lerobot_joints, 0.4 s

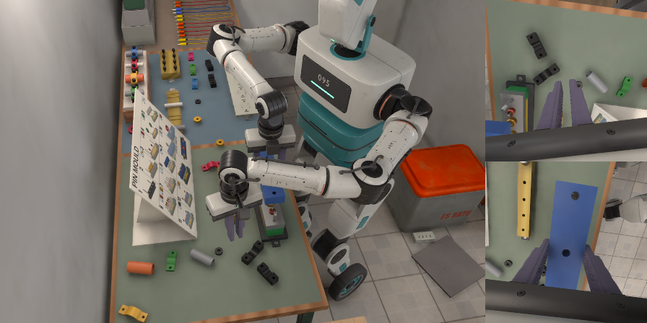R joints 108 1 -95 87 -71 87 20, 392 67 166, -1 0 -100, -90 43 1, 56. L joints 95 24 -84 63 90 -99 -61, 584 179 153, 0 0 -100, 98 -18 0, 13. Torso joints 366. Base. Camera 933 717 1110, -39 -56 -73, -82 57 0
{"right_j1.pos": 108.0, "right_j2.pos": 1.5, "right_j3.pos": -94.7, "right_j4.pos": 87.1, "right_j5.pos": -71.3, "right_j6.pos": 87.2, "right_j7.pos": 20.0, "right_grip.pos": 44, "left_j1.pos": 94.7, "left_j2.pos": 24.0, "left_j3.pos": -84.3, "left_j4.pos": 62.5, "left_j5.pos": 90.3, "left_j6.pos": -98.8, "left_j7.pos": -61.5, "left_grip.pos": 10, "t1.pos": 365.8, "forward.pos": 0.0, "left.pos": 0.0, "turn_left.pos": 0.0}

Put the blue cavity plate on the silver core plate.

{"right_j1.pos": 105.9, "right_j2.pos": -1.4, "right_j3.pos": -96.1, "right_j4.pos": 84.3, "right_j5.pos": -73.3, "right_j6.pos": 85.3, "right_j7.pos": 19.6, "right_grip.pos": 36, "left_j1.pos": 94.6, "left_j2.pos": 24.1, "left_j3.pos": -84.2, "left_j4.pos": 62.7, "left_j5.pos": 90.3, "left_j6.pos": -98.7, "left_j7.pos": -61.4, "left_grip.pos": 10, "t1.pos": 366.0, "forward.pos": 0.1, "left.pos": -0.1, "turn_left.pos": 0.0}
